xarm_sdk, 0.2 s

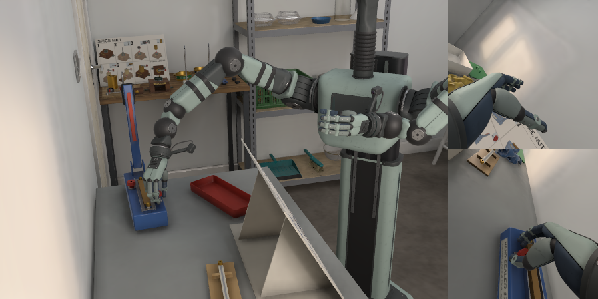R 600 -401 74, 0 4 -100, 98 19 1, 27, tips 13 19 104, 20 61 106, 7 57 104, -8 34 55. L 484 51 356, 37 -91 18, -91 -39 -10, 81, tips 13 10 103, 18 -89 104, 3 -89 105, -11 -90 102. Base. Camera 1607 507 755, -77 -52 -37, -54 84 -4
right.set_servo_cartesian([599.8, -401.2, 74.0, 179.7, -2.5, 100.7])
right.set_gripper_position(284)
right.move_thumb(13.3, 19.5, 104.2)
right.move_index(19.7, 61.5, 105.7)
right.move_middle(7.0, 56.6, 104.1)
right.move_ring(-8.4, 33.9, 55.2)
left.set_servo_cartesian([484.1, 51.3, 356.0, -30.1, -78.3, 142.7])
left.set_gripper_position(850)
left.move_thumb(12.6, 10.3, 103.3)
left.move_index(17.8, -89.0, 104.3)
left.move_middle(3.3, -89.5, 105.3)
left.move_ring(-10.6, -90.1, 102.1)
base.move(0.0, 0.0, 0.0)

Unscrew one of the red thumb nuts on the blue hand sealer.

right.set_servo_cartesian([599.9, -409.5, 75.5, 180.5, -1.6, 72.7])
right.set_gripper_position(296)
right.move_thumb(14.3, 19.5, 104.2)
right.move_middle(4.7, 59.9, 105.5)
right.move_ring(-8.3, 34.0, 54.6)
left.set_servo_cartesian([485.4, 50.3, 355.5, -30.4, -78.5, 143.0])
base.move(0.0, -0.2, 0.0)
